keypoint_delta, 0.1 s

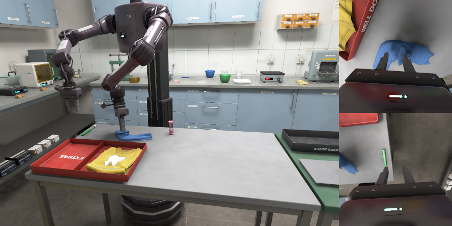R -565 357 1169, 0 100 0, -98 0 18, 40. L -276 462 1107, 11 97 -24, -40 26 88, 40. Base. Camera 509, -1 32 95, 100 2 0

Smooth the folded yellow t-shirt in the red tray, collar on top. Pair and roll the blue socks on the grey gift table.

R500500500 L496500515494500510496506509 B500500500
